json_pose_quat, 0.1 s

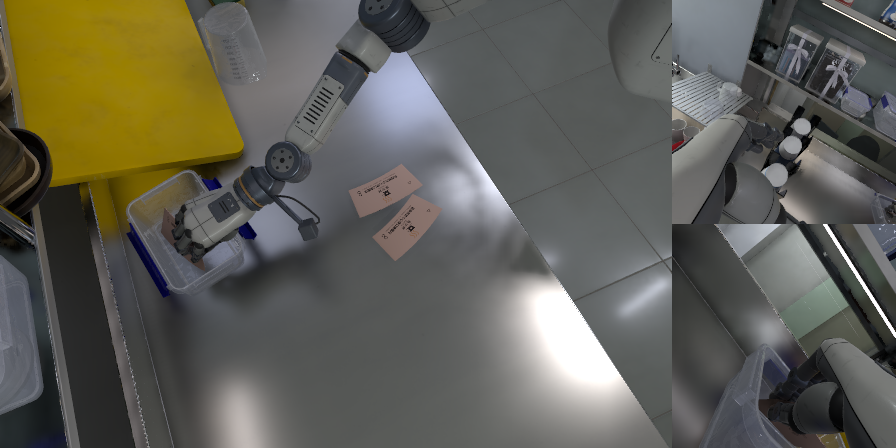R 482 -612 59, 30 -47 -83, 79 -37 49, 0, tips 15 38 126, 21 52 126, 4 52 126, -13 50 122, -28 52 110. L 540 56 464, -9 -84 -54, -100 9 3, 96, tips 15 12 123, 21 -106 124, 4 -106 125, -13 -107 122, -28 -104 102. Camera 696 -215 838, -39 -23 -89, -38 92 -7
{"right": {"position": [0.482, -0.612, 0.059], "rotation": [0.291, 0.826, 0.482, 0.009], "gripper": 0.000, "thumb": [0.015, 0.038, 0.126], "index": [0.021, 0.052, 0.126], "middle": [0.004, 0.052, 0.126], "ring": [-0.013, 0.050, 0.122], "little": [-0.028, 0.052, 0.110]}, "left": {"position": [0.540, 0.056, 0.464], "rotation": [0.365, 0.598, -0.640, 0.315], "gripper": 0.096, "thumb": [0.015, 0.012, 0.123], "index": [0.021, -0.106, 0.124], "middle": [0.004, -0.106, 0.125], "ring": [-0.013, -0.107, 0.122], "little": [-0.028, -0.104, 0.102]}}

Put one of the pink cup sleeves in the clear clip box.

{"right": {"position": [0.482, -0.612, 0.058], "gripper": 0.022, "thumb": [0.015, 0.027, 0.124], "index": [0.021, 0.067, 0.125], "middle": [0.004, 0.067, 0.126], "ring": [-0.012, 0.062, 0.121], "little": [-0.028, 0.066, 0.110]}}
